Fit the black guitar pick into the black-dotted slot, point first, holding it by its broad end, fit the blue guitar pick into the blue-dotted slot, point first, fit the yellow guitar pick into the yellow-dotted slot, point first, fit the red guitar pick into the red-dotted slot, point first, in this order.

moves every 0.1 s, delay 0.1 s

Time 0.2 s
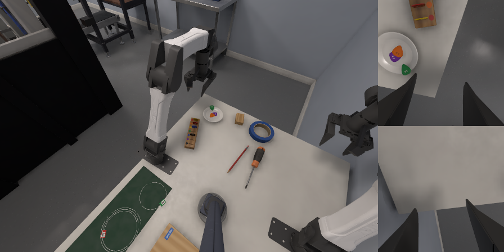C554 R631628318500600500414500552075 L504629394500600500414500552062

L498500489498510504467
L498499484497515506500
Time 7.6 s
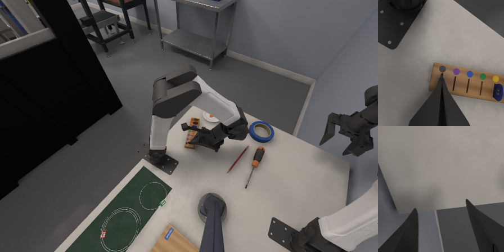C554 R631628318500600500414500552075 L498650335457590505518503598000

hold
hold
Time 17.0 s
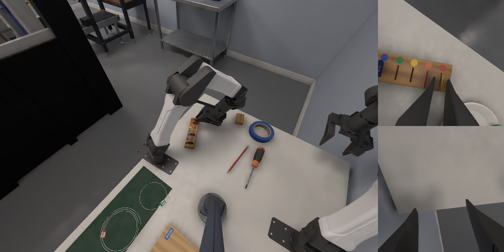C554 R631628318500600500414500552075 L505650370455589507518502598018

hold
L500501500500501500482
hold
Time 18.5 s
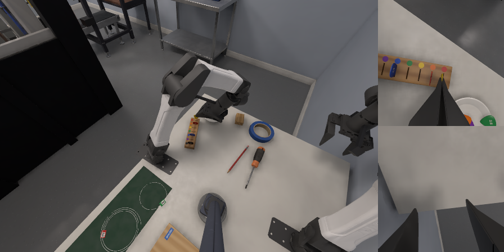C554 R631628318500600500414500552075 L504641366455589507519502598000

L496509478500499499500
L498514486
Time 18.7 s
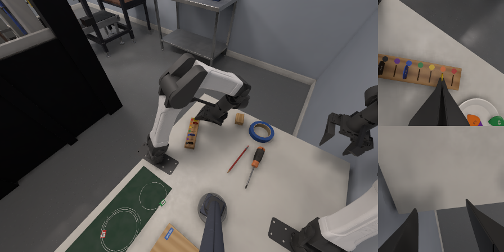C554 R631628318500600500414500552075 L503641361456589506519502598000

L499515494500500499500
L500512498
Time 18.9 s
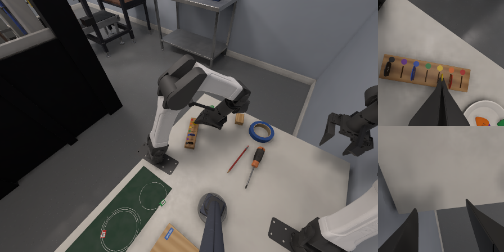C554 R631628318500600500414500552075 L503643358456590506518502598000

L500508500
L500504500
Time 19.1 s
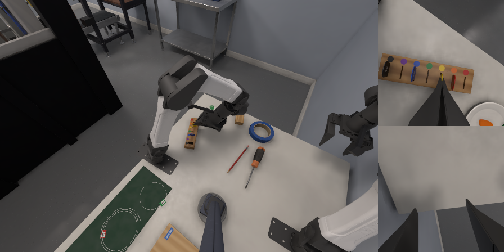C554 R631628318500600500414500552075 L503646358457590506519502598000

hold
hold
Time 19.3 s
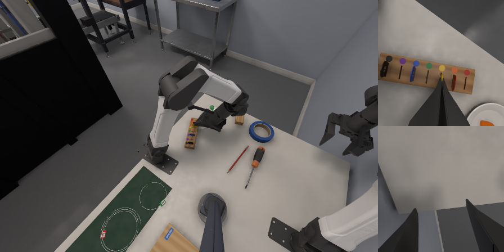C554 R631628318500600500414500552075 L503647358457590506519502598000

L499504501
L499506502500499500500
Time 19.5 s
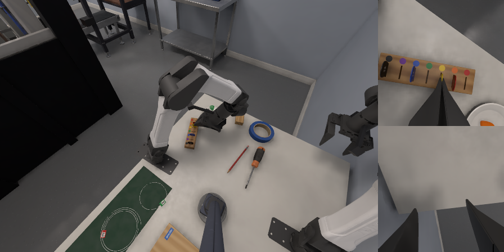C554 R631628318500600500414500552075 L503647358457590506518502598000

L499505501
hold
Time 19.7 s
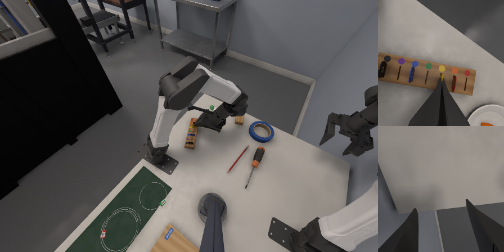C554 R631628318500600500414500552075 L502648358457590506518502598000

hold
hold
L501504500
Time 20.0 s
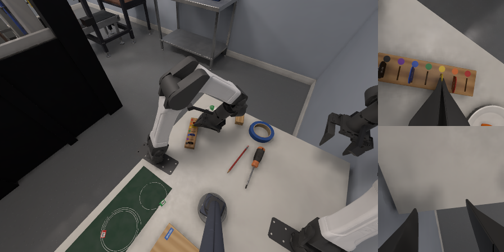C554 R631628318500600500414500552075 L502648358457590506518502598000

L501507500
L501507500
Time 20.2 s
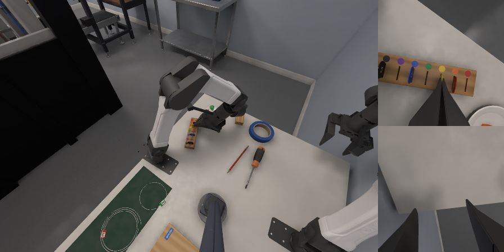C554 R631628318500600500414500552075 L502649358456590506518502598000

L501506500
hold
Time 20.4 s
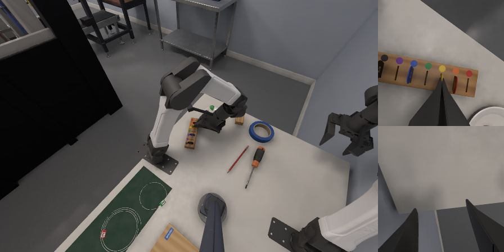C554 R631628318500600500414500552075 L502650358456590506518502598000

L501502500500500499500
hold
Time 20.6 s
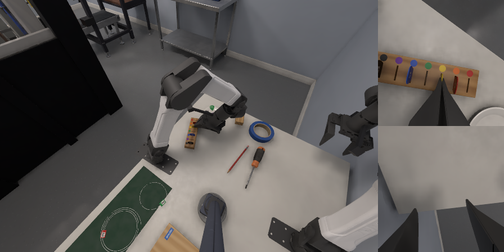C554 R631628318500600500414500552075 L502651358457590506518502598000

hold
L501501499500500500518
hold
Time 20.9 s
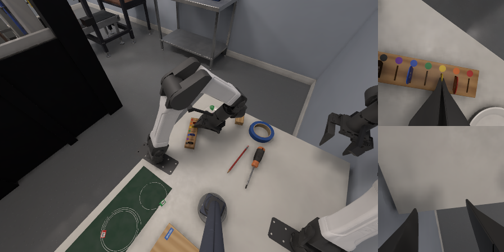C554 R631628318500600500414500552075 L502651358457590506518502598001

hold
hold
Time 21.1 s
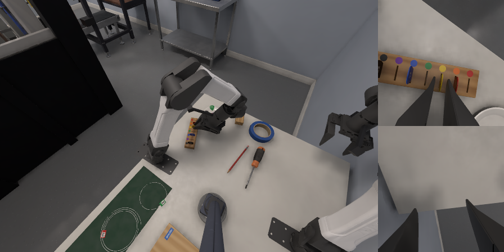C554 R631628318500600500414500552075 L503651358457590506518502598018

L500497500
L501492501
L501486503501500501500
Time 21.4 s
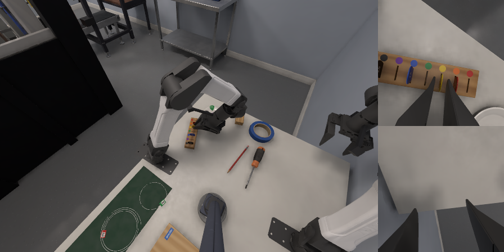C554 R631628318500600500414500552075 L502650358457590506518502598018

L501483507
L501485511
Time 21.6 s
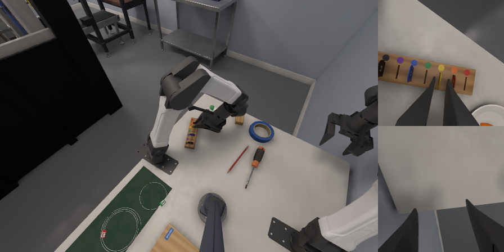C554 R631628318500600500414500552075 L503647359456590507518501598018

L503492515500500501500
L503499514
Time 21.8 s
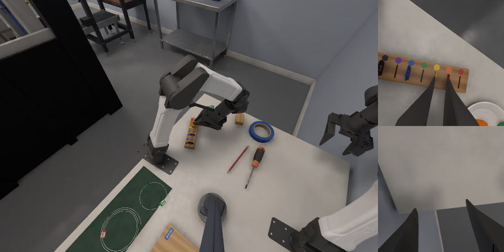C554 R631628318500600500414500552075 L503645361456589507518501598018

L502504509
L500505504500501501500
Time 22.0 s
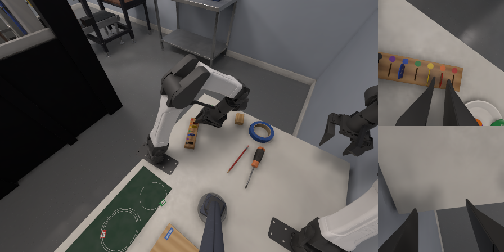C554 R631628318500600500414500552075 L504645364455589507518501598018

hold
hold
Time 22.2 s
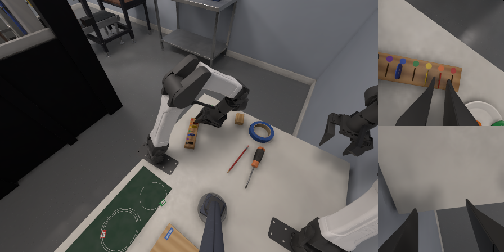C554 R631628318500600500414500552075 L504646364455589507518502598018

hold
L500504500
L500508500
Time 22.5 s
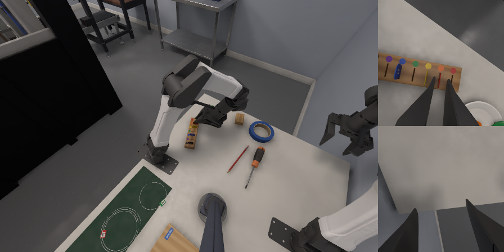C554 R631628318500600500414500552075 L504646364455589507518502598018

L500510500
L500509499
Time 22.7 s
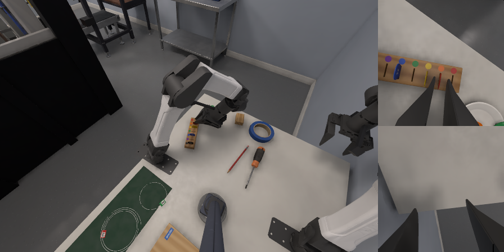C554 R631628318500600500414500552075 L504647364455589507518502598018

L500508499
L500506500501500501500
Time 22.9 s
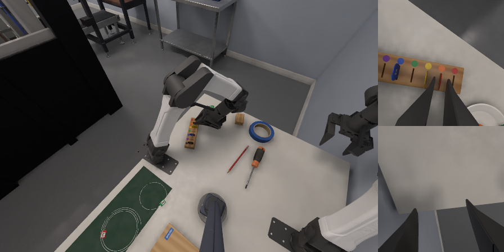C554 R631628318500600500414500552075 L504649364455589507519502598018

hold
hold
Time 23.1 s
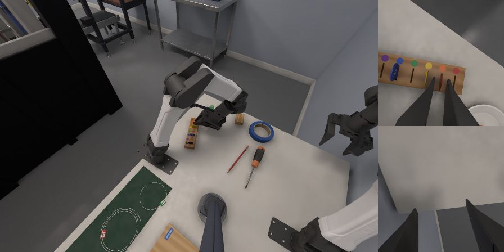C554 R631628318500600500414500552075 L504650364454589507519501598018

L500501500500500500500
hold
L501501500500500500482
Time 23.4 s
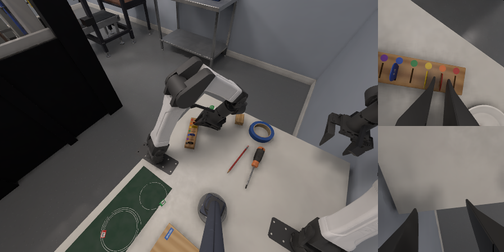C554 R631628318500600500414500552075 L504650364454589508519501598018

hold
L500500500
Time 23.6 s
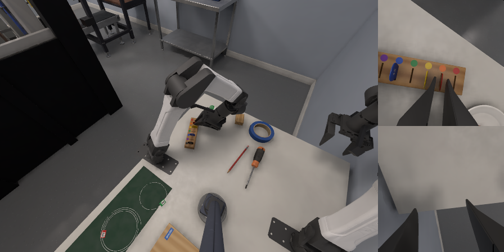C554 R631628318500600500414500552075 L504650364454588507519501598005

L500500500
L500499500
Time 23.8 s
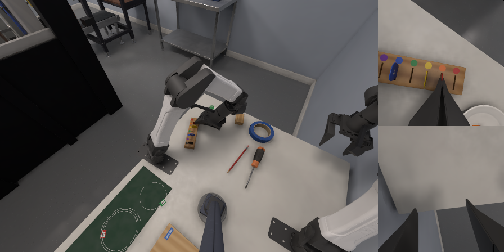C554 R631628318500600500414500552075 L504650364454588508519501598000

L500496500
L500491500
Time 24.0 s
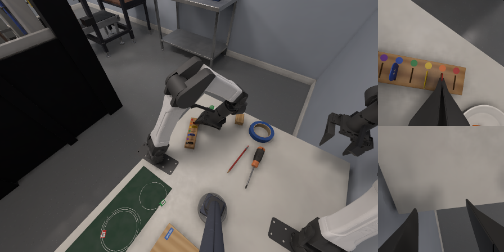C554 R631628318500600500414500552075 L504650364454588508519501598000

L500487500
L500486501
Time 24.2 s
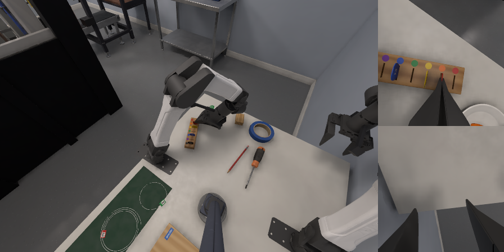C554 R631628318500600500414500552075 L504648364454588508519501598000

L501487506
L501489511499500499500
